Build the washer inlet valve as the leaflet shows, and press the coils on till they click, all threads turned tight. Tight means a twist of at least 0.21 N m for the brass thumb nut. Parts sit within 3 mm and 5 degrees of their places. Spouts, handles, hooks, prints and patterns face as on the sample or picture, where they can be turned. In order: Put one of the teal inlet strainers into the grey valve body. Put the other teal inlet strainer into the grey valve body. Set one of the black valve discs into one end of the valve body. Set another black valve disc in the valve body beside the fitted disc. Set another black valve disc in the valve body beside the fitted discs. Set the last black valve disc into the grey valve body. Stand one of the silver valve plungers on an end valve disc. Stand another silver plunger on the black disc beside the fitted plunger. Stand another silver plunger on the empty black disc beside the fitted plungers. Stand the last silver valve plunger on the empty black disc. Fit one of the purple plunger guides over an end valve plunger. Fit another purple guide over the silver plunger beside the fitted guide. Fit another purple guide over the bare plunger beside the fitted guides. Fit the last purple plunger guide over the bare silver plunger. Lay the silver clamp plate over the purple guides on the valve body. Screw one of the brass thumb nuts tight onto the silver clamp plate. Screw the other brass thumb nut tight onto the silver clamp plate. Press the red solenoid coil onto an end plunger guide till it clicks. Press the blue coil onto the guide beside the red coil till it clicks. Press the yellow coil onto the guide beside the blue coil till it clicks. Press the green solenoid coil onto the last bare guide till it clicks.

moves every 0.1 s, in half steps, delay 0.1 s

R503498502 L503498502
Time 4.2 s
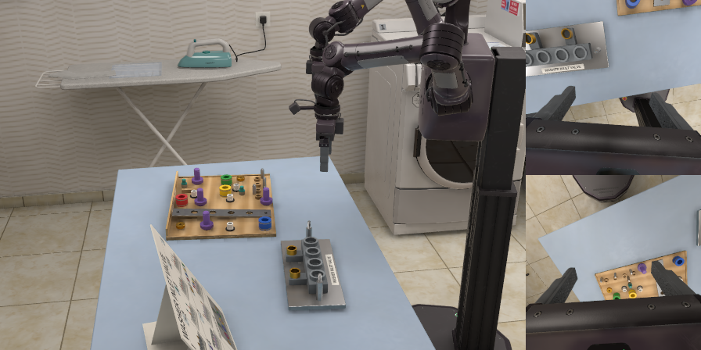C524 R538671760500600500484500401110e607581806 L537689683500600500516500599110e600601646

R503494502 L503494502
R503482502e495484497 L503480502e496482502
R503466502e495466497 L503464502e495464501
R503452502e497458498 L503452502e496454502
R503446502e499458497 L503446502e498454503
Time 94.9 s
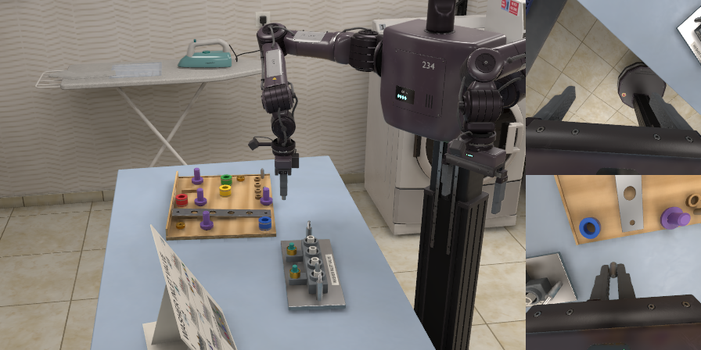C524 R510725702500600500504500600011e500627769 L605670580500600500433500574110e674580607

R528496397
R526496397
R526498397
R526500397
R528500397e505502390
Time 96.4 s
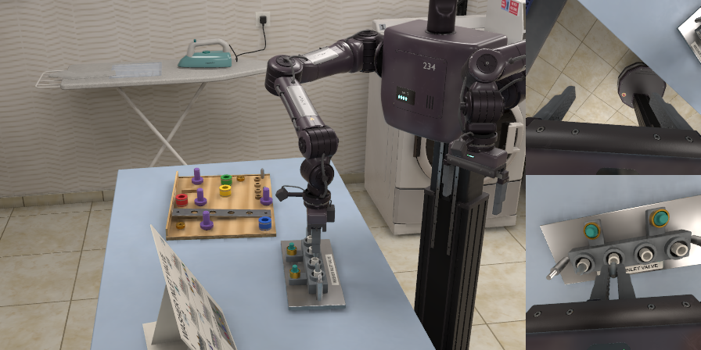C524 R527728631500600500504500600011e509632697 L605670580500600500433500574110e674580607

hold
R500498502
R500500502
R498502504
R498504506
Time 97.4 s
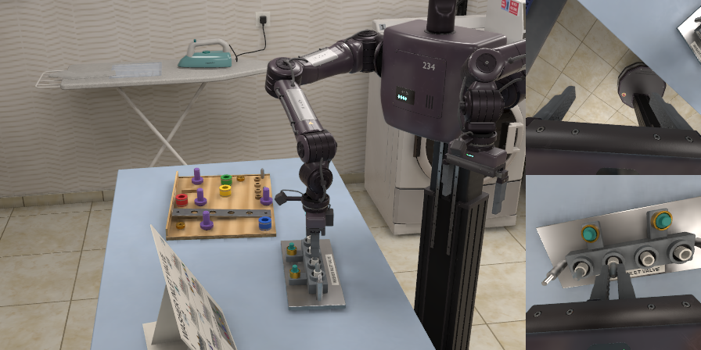C524 R527732631500600500504500600011e509634697 L605670580500600500433500574110e674580607

R500510502e507498490
Re504500494
hold
hold
hold
R500500504500500500510
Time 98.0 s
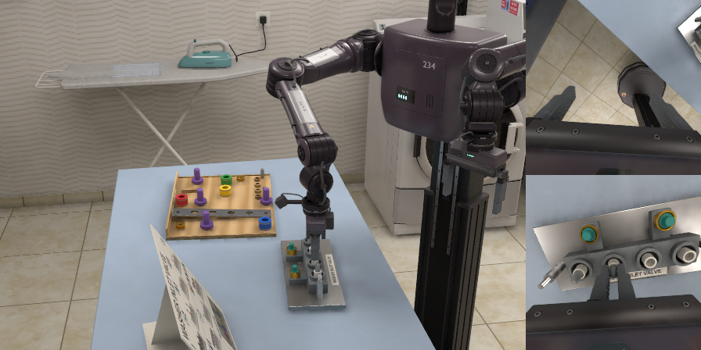C524 R527733631500600500504500600011e510633697 L605670580500600500433500574110e674580606

R500502504500500500508
hold
hold
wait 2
R502488504
R502472504
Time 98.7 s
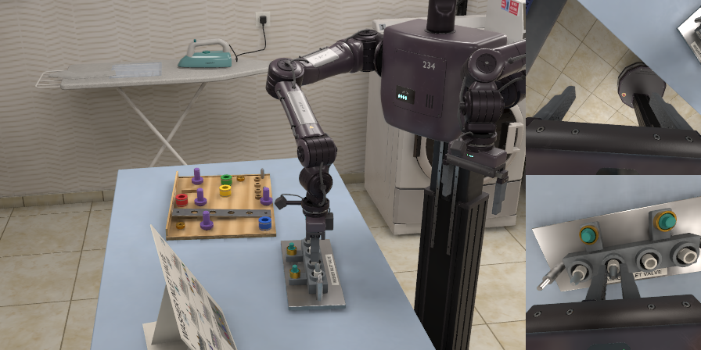C524 R527733631500600500504500600019e510633697 L605670580500600500433500574110e674580607

R497464514
R494466532
R489472555500500500505
R481482581
R478490599
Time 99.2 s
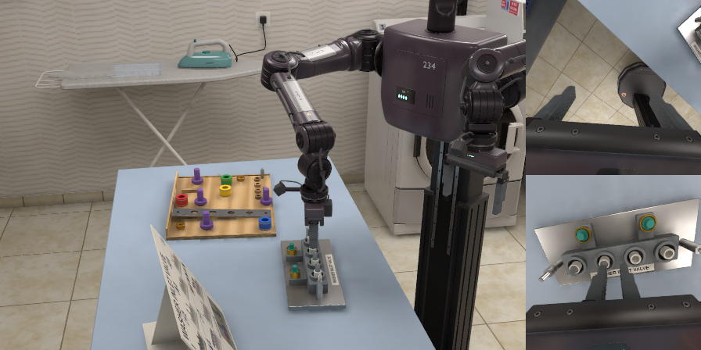C524 R525725640500600500504500600019e503629708 L606670580500600500433500574110e674580607

R478494605
R478498607
R478500605
R478500605
R478502605e492492600
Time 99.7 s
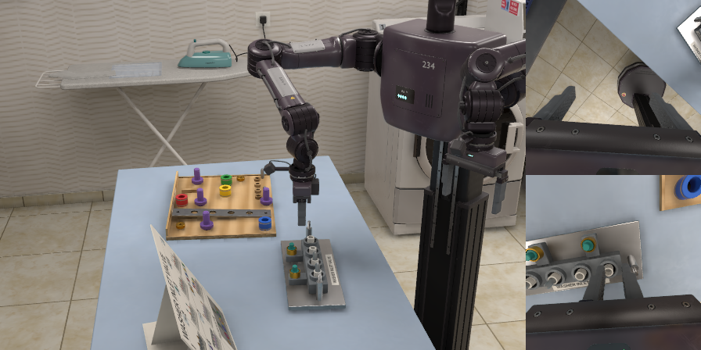C524 R518725668500600500504500600024e495628736 L605669580500600500433500574110e674580607

R478504605e502492600 Le492496500
R478502605e510496603
R478504605
R478504605
R478506605
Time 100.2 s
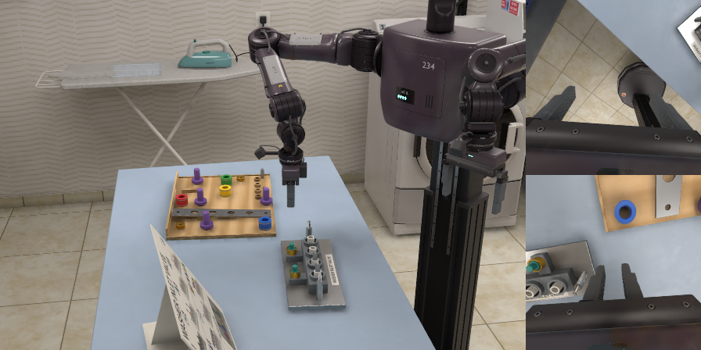C524 R512726697500600500504500600024e499627767 L605669580500600500433500574110e674580607

R478506605
R478506603
R478508603
R480508603
R480508605
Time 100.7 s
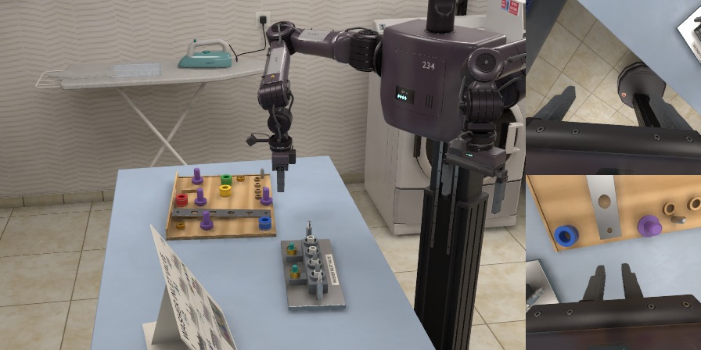C524 R505728726500600500504500600024e518630795 L605669580500600500433500574110e674580607

R478508605e584512567
R478508603
R478508601
R478510603
R478512603e559502526
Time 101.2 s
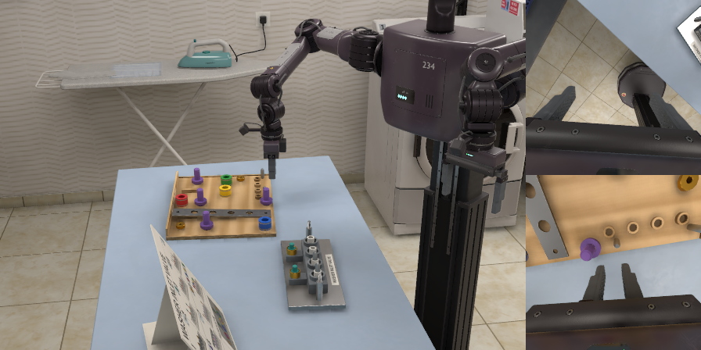C524 R499730754500600500505500600024e540631810 L605669580500600500433500574110e673580607

R480512601
R480514599
R480516595
R483516577e516498505
R489514551e510508503
